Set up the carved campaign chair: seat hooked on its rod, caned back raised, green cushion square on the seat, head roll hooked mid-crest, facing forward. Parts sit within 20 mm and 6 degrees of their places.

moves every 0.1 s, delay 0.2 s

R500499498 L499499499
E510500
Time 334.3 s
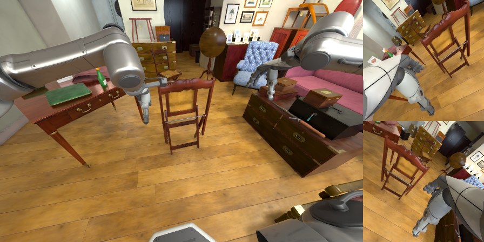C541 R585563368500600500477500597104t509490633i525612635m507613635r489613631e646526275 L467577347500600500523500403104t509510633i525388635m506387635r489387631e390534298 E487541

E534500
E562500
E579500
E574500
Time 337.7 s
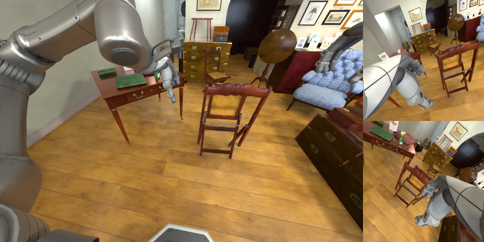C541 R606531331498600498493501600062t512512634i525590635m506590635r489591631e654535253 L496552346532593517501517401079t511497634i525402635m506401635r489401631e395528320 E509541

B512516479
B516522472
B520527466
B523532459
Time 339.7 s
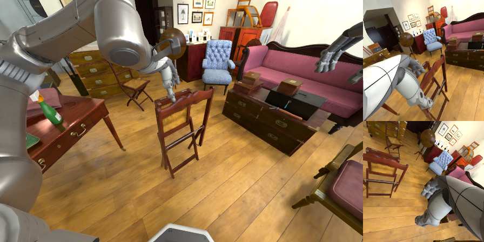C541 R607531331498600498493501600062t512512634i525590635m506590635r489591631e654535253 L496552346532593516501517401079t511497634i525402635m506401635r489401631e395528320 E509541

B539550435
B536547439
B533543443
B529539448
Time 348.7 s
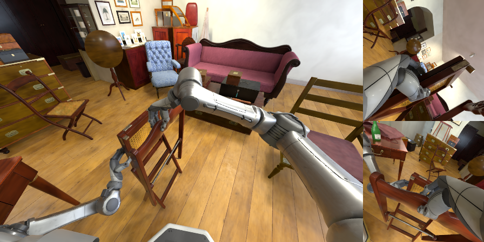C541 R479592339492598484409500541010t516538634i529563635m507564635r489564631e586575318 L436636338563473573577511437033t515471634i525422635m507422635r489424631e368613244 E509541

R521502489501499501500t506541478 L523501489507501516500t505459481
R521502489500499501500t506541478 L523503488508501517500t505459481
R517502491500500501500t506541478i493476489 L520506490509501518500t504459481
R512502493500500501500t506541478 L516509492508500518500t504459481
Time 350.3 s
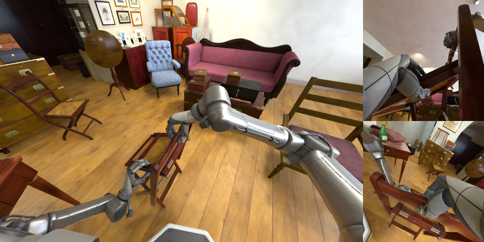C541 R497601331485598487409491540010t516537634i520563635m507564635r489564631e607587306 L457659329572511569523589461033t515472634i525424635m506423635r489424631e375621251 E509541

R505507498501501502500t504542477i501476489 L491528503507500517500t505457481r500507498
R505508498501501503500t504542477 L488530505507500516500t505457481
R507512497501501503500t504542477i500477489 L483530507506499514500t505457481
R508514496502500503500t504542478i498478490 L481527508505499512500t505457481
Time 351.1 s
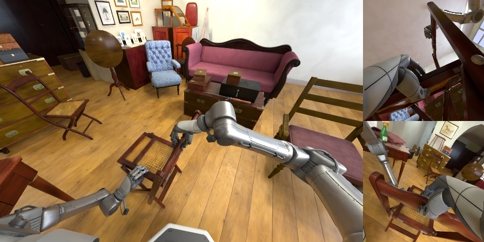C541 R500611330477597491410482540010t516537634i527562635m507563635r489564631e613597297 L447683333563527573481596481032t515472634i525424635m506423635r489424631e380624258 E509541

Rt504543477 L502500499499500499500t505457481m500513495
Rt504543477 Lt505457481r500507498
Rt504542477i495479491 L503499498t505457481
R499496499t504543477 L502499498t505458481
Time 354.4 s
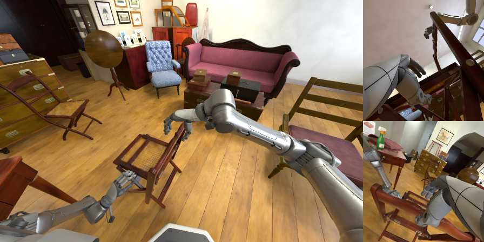C541 R496599335473596493411477539059t513513634i525589635m506589635r488589631e609592303 L429690326562528573481596479060t512487633i525411636m506411635r489411632e379624255 E509541

R501490499 L498484502487501504500
R501488499 L499480502484501505500
R501487499 L499478502482501505500
R501485499 L499478501481501505500
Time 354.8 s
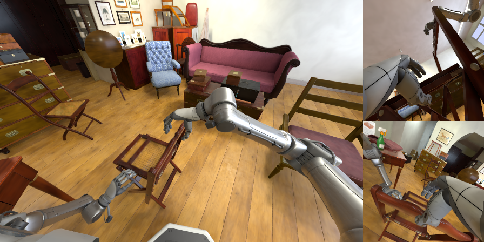C541 R496597335473596493411477539059t512513634i525589635m506589635r488589631e609591304 L429687327562538569478593469059t512487633i525412636m506412635r489411632e372617254 E509541

R501484499 L499478502481502505500e477454511
R502483498 L499478503482502505500
R502483498 L499479503482501506500
R502483498 L498480503482501506500
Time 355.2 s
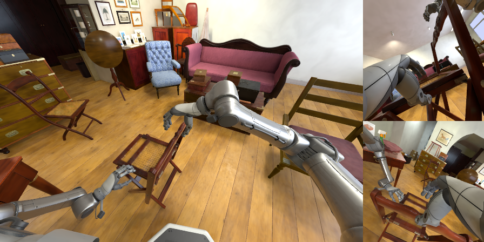C541 R496591335473596493411477539059t512513634i525589635m506589635r488589631e609587305 L428680327559559555471579446059t512487633i525412636m506412635r489411632e361599255 E509541

R501482499 L497481505482500506500
R501482499 L494485508483498507500
R502483499500499499500 L491489512484496509500
R502483499 L488493516486495511500
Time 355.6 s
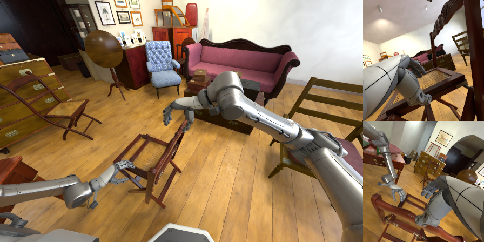C541 R497584335473596493411477539059t512513634i525589635m506589635r488589631e609582307 L427672328554576536465559427059t512487633i525412636m506412635r489411632e355581260 E509541

R502482499 L485497518487493513500
R501482499 L484500519488492513500
R501484498 L483501520489492514500
R501486499 L484502520490492514500
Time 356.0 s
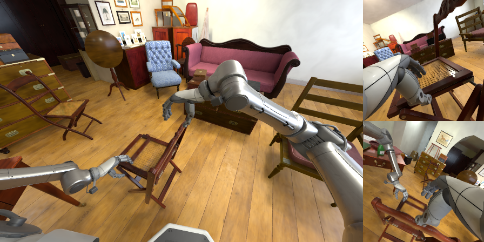C541 R497577335474596493410478538059t512513634i525589635m506589635r488589631e608576309 L422671334539589521464536414059t512487633i525412636m506412635r489411632e354570263 E509541

R502487499 L484502519489492514500e501513497
R501489499 L482502519489492513500e503506508
R502491499 L483500521491492513500e505504515
R501493499 L486502516492493511500e505505514
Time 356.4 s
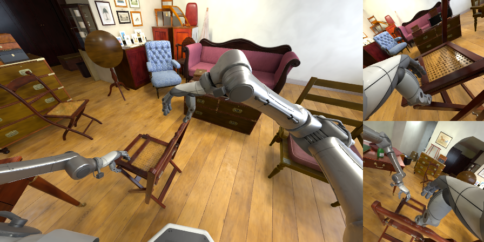C541 R497571335474596493410478538059t512513634i525589635m506589635r488589631e608572310 L414672341520598508470514406059t512487633i525412636m506412635r489411632e354572262 E509541

R501494498 L491500510495495508500e505505512
L497499504e502504504
hold
L500499500
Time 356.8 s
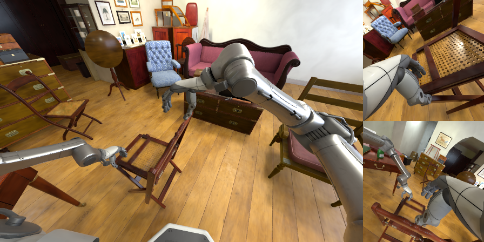C541 R498568334474596493410478538059t512513634i525589635m506589635r488589631e608570311 L407673348505600498478499402059t512487633i525412636m506412635r489411632e356573268 E509541

hold
hold
L501506499t501497501i500503500m500503500r500504500
L501514499t501495501i500505500m500505500r500505500
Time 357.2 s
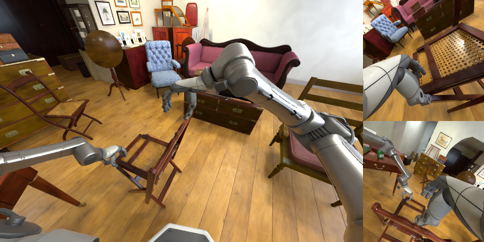C541 R498568334474596493410478538059t512513634i525589635m506589635r488589631e608570311 L407673348504600498479499402059t512487633i525412636m506412635r489411632e356573268 E509541

L501518500r500505500
L501517500t501496500i500505500m500505500r500505500
L500516500t501496500i500505500m500505500r500505500
L500515499t501496500i500506500m500505500r500506500
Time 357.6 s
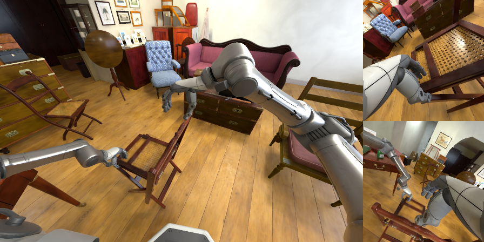C541 R498568334474596493410478538059t512513634i525589635m506589635r488589631e608570311 L407677348504600498478499402052t513483634i525415636m506416635r489415632e357577268 E509541

L500509500t501496500i500506500m500505500r500506500
Lt501496500i500506500m500505500r500501500
Lt501496500i500506500m500499500
Lt501496500i500506500
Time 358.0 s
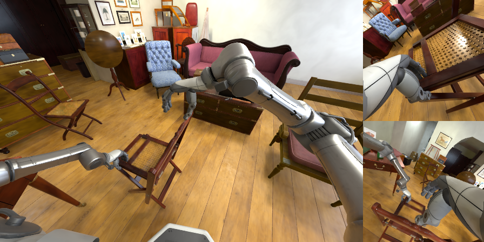C541 R498568334474596493410478538059t512513634i525589635m506589635r488589631e608570311 L407684348504600498478499402041t514479634i525422636m506422635r489420632e358582269 E509541

Lt501496500i500502500
Lt501495500
Lt501496500i500501499
Lt501496500
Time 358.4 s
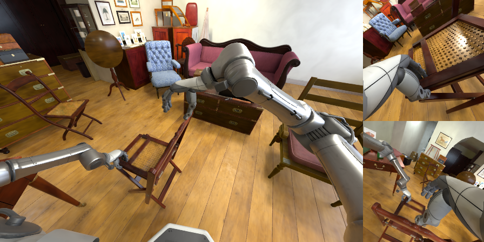C541 R498568334474596493410478538059t512513634i525589635m506589635r488589631e608570311 L407685349504600498478499402033t515473634i525427636m506421635r489420632e358582269 E509541

Lt501496500
Lt500494499i499506499m500502500r500502499
Lt502478492i498515496m500507498r500505499
Lt504464484i497524492m500511497r500507498
Lt505460480i497526490m500512496r500507498
Lt505460480i498527490m500512496
Lt505460481i498527490
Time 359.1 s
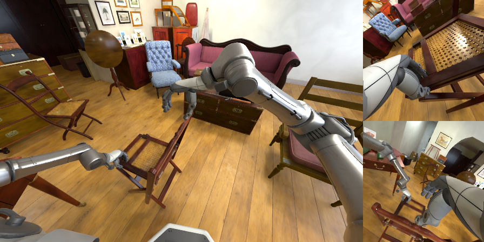C541 R498568334474596493410478538059t512513634i525589635m506589635r488589631e608570311 L407685348504600498478499402026t516467634i525427636m506423635r489420631e358582269 E509541

Lt504460481
L501497499499500500500t505460480
L501490499499500499500t505460480
L502479499499499498500t505460480
L504465497498498496500t505460480
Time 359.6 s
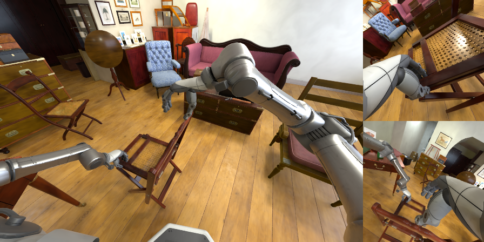C541 R498568334474596493410478538059t512513634i525589635m506589635r488589631e608570311 L407684348505600497478498403025t516467634i525428635m507424635r489420631e358582269 E509541

L506455496497498494500t505460480
L510448494496498493500t505460480r499505500
L514446492496498492500t505460480
L519447490496499493500t505459480
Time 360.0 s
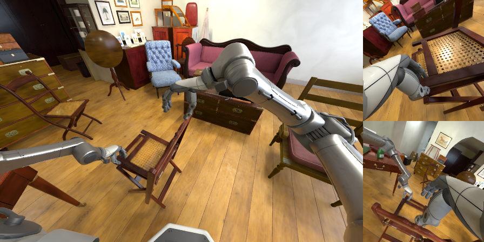C541 R498568334474596493410478538059t512513634i525589635m506589635r488589631e608570310 L409670347510599495479497402025t516467634i525428636m507424634r489421630e356572269 E509541

L523449488497499494500t505460480m499511498r500506499
L528452486497500495500t504460480r501504500
L531455485497500495500t504460480r500504500
L535458483497500495500t504461481i497528489m499512497r500504500
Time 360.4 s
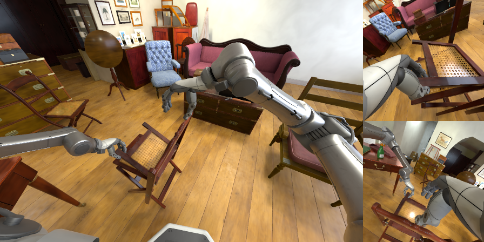C541 R498568334474596493410478538059t512513634i525589635m506589635r488589631e608570310 L416652344518598492480496402025t516466634i525428636m507424634r488426630e354557267 E509541

L538462482497501494500t504462481r500504499
L541466481497501494500t504462481i496529488m500509497r500504499
L544470481498501494500t504463481i494531487m500503499
L547474480498502494500t504463481r500502500
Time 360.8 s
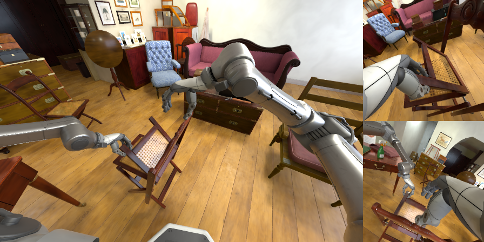C541 R498568334474596493410478538059t512513634i525589635m506589635r488589631e608570311 L432634337525596489479494402020t516464633i528426636m506431633r489431630e354548266 E509541

L549478479498503493500t504463482i494532487m500499501r500502500
L549484478498502494500t504463482
L549489478498501495500t503463482i498534487r500502500
L544494480498500496500t503463481i501534486m501498501r500502500
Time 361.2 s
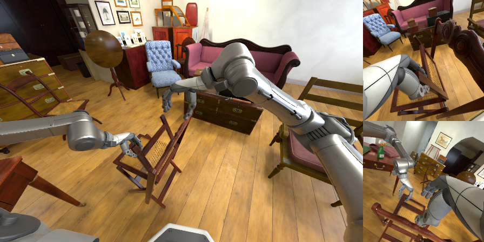C541 R498568334474596493410478538059t512513634i525589635m506589635r488589631e608570311 L452625329532594486477493403020t516464633i521425636m505432632r489434629e355552271 E509541

L537497483498500496500t503463481m502497502
L526499488t503463481m502498502r500499501
L517500492499501498500t502463482i495533487r500497501
L509499496t502463481i494532487r500497501
